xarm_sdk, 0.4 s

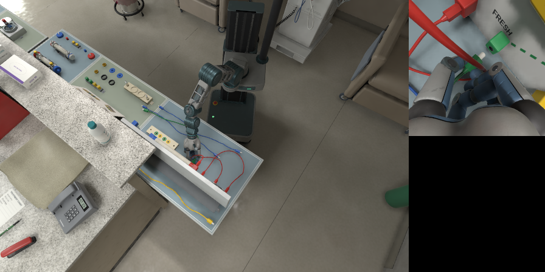R 714 -215 836, 57 3 -82, -29 -93 -23, 9, tips 0 -32 167, -17 0 125, 0 -4 144, 23 0 95. Base. Camera 1176 -28 2247, -40 -9 -91, -15 99 -3
arm.set_servo_cartesian([713.6, -215.5, 836.1, -164.2, -31.0, -25.4])
arm.set_gripper_position(47)
arm.move_thumb(0.0, -32.2, 166.6)
arm.move_index(-16.7, 0.0, 124.6)
arm.move_middle(0.0, -4.2, 144.5)
arm.move_ring(22.6, 0.0, 95.4)
base.move(0.0, 0.0, 0.0)

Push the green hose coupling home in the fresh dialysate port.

arm.set_servo_cartesian([703.1, -215.6, 838.8, -164.3, -31.1, -16.3])
arm.set_gripper_position(0)
arm.move_thumb(0.0, -15.6, 162.2)
arm.move_index(-20.2, 0.0, 120.5)
arm.move_middle(0.0, -18.9, 131.0)
arm.move_ring(23.4, 0.0, 98.9)
